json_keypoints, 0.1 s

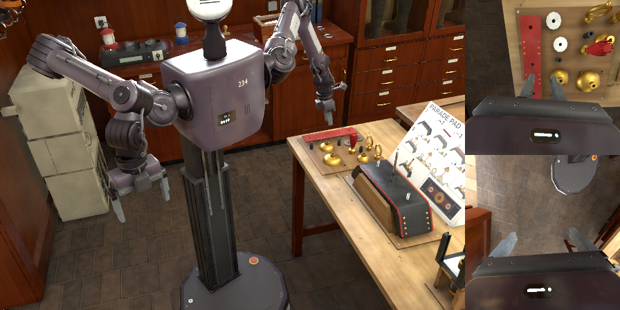R 283 -394 408, 0 0 -100, 0 100 0, 110. L -37 627 112, 9 16 -98, 87 -50 0, 32. Base. Camera 1049 -622 1061, -69 45 -57, 59 81 -7
{"right": {"points": [283.6, -393.7, 528.2, 283.4, -458.6, 408.2, 283.4, -328.6, 408.3]}, "left": {"points": [-48.5, 607.7, 229.5, -14.7, 613.7, 111.6, -59.6, 639.5, 111.4]}, "base": [0.0, 0.0, 0.000]}

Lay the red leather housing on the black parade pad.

{"right": {"points": [283.2, -393.6, 528.1, 283.1, -458.5, 408.0, 283.0, -328.5, 408.2]}, "left": {"points": [-60.5, 613.6, 214.0, -11.1, 612.6, 95.7, -91.3, 653.2, 96.0]}, "base": [0.0, 0.1, 0.000]}
